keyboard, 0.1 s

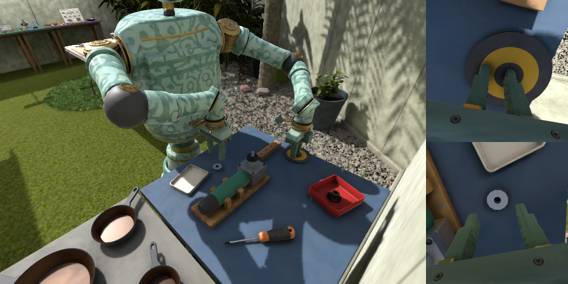R -13 508 634, 0 100 0, -68 0 73, 48. L 301 569 688, 0 100 -1, 74 1 68, 19. Base. Camera 585, -3 58 81, 100 5 0

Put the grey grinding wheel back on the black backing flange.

R> f11 L> d4 w4
